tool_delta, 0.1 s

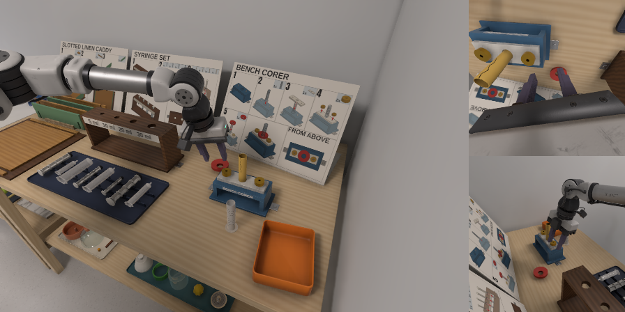R -59 417 557, 20 96 18, -97 17 17, 41. Base. Camera 529, -1 60 80, 100 1 0

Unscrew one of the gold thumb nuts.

R509485493494512551496
